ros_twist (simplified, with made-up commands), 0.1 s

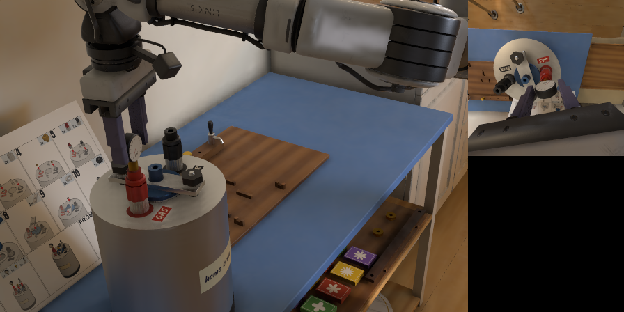R 653 393 369, 0 0 -100, -5 100 0, 47. Base. Camera 215 1001 776, 36 -78 -51, -92 -39 -5

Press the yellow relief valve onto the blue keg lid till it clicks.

twist: {linear: {x: 0.018, y: -0.041, z: 0.103}, angular: {x: 0.00, y: 0.01, z: -0.08}}
gripper: {position: 0.047}
cmd_vel: {linear: {x: 0.000, y: 0.000}, angular: {z: 0.00}}
